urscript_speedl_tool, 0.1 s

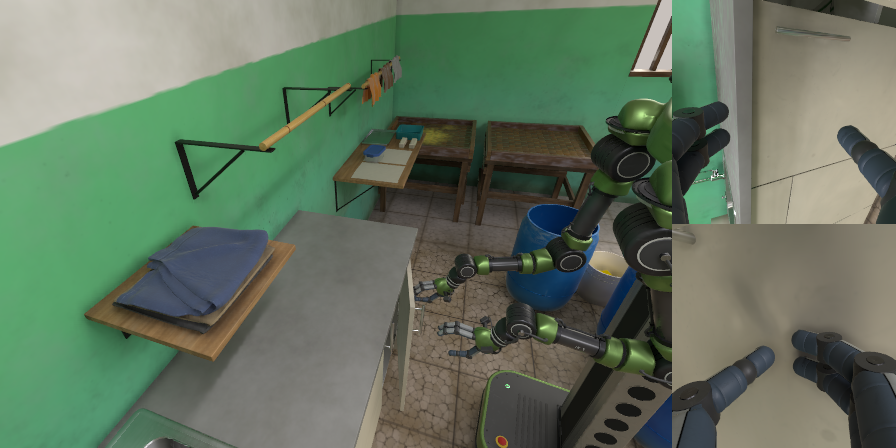R 276 1049 1004, -92 40 0, -40 -92 0, 13, tips 0 -16 145, 12 15 147, -12 14 146. L 306 932 690, -85 42 31, 40 91 -15, 85, tips 0 52 146, 12 -50 147, -12 -50 147. Base. Camera 1838, -3 56 83, 100 5 0

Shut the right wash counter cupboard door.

speedl(in_tool([-0.005, 0.033, 0.093, -0.01, -0.10, 0.05]), a=5) # right
rq_move(228) # right
set_thumb([0.000, 0.000, 0.000]) # right
set_index([0.000, 0.000, 0.000]) # right
set_middle([0.000, 0.000, 0.000]) # right
speedl(in_tool([0.000, 0.000, 0.000, 0.00, 0.00, 0.00]), a=5) # left
rq_move(82) # left
set_thumb([0.000, 0.000, 0.000]) # left
set_index([0.000, 0.000, 0.000]) # left
set_middle([0.000, 0.000, 0.000]) # left
set_base([0.000, 0.000, 0.00])
